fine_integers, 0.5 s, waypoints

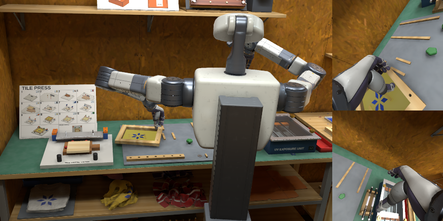R 611 -125 406, 0 0 -100, 100 0 0, 96, tips 15 -12 123, 21 106 124, 4 106 125, -13 107 122, -28 104 102. L 587 298 96, -1 -6 -100, -93 37 -2, 42, tips 15 -18 124, 21 -76 125, 4 -76 126, -12 -76 122, -28 -78 109. Base. Camera -1201 210 869, 93 3 -36, 4 -100 4
61145,-12484,40550,-22214,-22214,-4,9600,1497,-1202,12307,2111,10564,12424,395,10632,12533,-1254,10667,12163,-2815,10435,10223,58658,29820,9631,17426,-25708,664,4243,1496,-1817,12447,2096,-7555,12542,415,-7566,12564,-1243,-7577,12159,-2769,-7811,10935,0,0,0

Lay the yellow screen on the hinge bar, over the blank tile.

61162,-12488,40538,-22213,-22214,0,9600,1492,-1200,12307,2112,10562,12425,393,10631,12533,-1256,10666,12164,-2816,10434,10224,58444,29742,8107,8906,-29635,433,4227,1483,-1831,12451,2090,-7574,12548,419,-7648,12571,-1241,-7537,12190,-2761,-7809,10937,-3,12,-3
